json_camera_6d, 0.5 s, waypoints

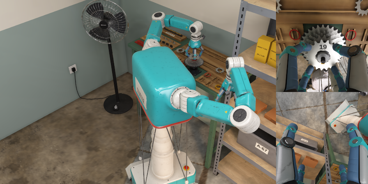R 462 35 1479, 6 77 64, -31 -59 74, 126, tips 0 -73 123, 72 0 123, 0 72 123, -72 0 123. L 394 -259 2034, 7 76 64, 99 0 -10, 63, tips 0 39 123, 39 0 123, 0 -38 123, -40 0 123. Base. Camera 1263, -7 -77 -64
{"right": {"position": [0.462, 0.035, 1.479], "rotation": [-0.948, 0.248, -0.201, -0.313, -0.594, 0.741], "gripper": 0.126, "thumb": [0.000, -0.073, 0.123], "index": [0.072, 0.000, 0.123], "middle": [0.000, 0.072, 0.123], "ring": [-0.072, 0.000, 0.123]}, "left": {"position": [0.394, -0.259, 2.034], "rotation": [0.077, -0.647, 0.759, 0.995, -0.001, -0.102], "gripper": 0.063, "thumb": [0.000, 0.039, 0.123], "index": [0.039, 0.000, 0.123], "middle": [0.000, -0.038, 0.123], "ring": [-0.040, 0.000, 0.123]}, "base": [0.000, 0.000, 0.000]}

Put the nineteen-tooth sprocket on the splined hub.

{"right": {"position": [0.462, 0.035, 1.479], "rotation": [-0.947, 0.249, -0.201, -0.313, -0.594, 0.741], "gripper": 0.126, "thumb": [0.000, -0.073, 0.123], "index": [0.072, 0.000, 0.123], "middle": [0.000, 0.072, 0.123], "ring": [-0.072, 0.000, 0.123]}, "left": {"position": [0.395, -0.249, 2.042], "rotation": [0.078, -0.647, 0.759, 0.995, -0.001, -0.103], "gripper": 0.048, "thumb": [0.000, 0.027, 0.120], "index": [0.019, 0.000, 0.118], "middle": [0.000, -0.019, 0.118], "ring": [-0.020, 0.000, 0.118]}, "base": [0.000, 0.000, 0.000]}
